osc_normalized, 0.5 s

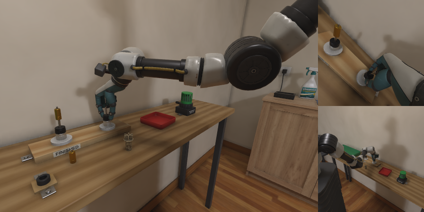R 573 -459 869, 0 0 -100, 89 -46 0, 14, tips 14 27 125, 15 67 126, 6 44 70, -10 41 62, -22 41 56. Base. Camera 358 55 1068, 5 -96 -28, -100 -6 4

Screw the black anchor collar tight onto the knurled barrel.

[0.000, 0.000, 0.000, 0.000, 0.000, 0.000, 0.86, -0.111, 0.051, -0.005, 0.106, -0.045, -0.005, 0.000, 0.000, 0.000, 0.000, 0.000, 0.000, 0.000, 0.000, 0.000, 0.000, 0.000, 0.000]
